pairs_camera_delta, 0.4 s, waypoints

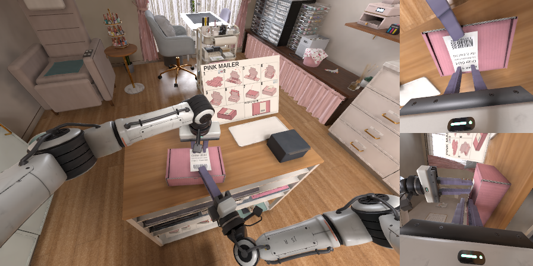R 10 138 571, -44 -65 62, 1 68 73, 12. L -3 66 645, -1 50 87, -100 5 -5, 29. Base. Head -3 48. Camera 1303, 0 -67 -74

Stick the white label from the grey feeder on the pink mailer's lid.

R: position x=+29 y=+13 z=-20 rotation rx=+0.0 ry=+0.0 rz=-0.1 | L: position x=+0 y=-2 z=-4 rotation rx=-0.1 ry=+0.0 rz=+0.0
